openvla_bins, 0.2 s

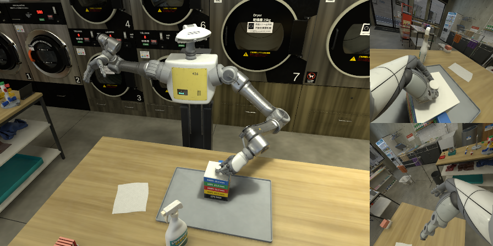R -521 -266 1555, 9 93 -37, -96 18 22, 104, tips 9 -10 133, 25 112 135, 7 113 135, -11 113 131. L 169 227 1337, -65 39 65, 43 -51 74, 14, tips 15 -28 134, 17 -67 135, 7 -49 68, -11 -47 60. Base. Camera 1876, -4 -84 -55

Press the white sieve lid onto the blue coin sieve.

128 128 128 128 128 128 255 128 128 128 128 128 128 128 128 128 128 128 128 128 131 131 128 124 125 0 128 128 128 128 128 128 128 128 128 128 128 128 128 128 128
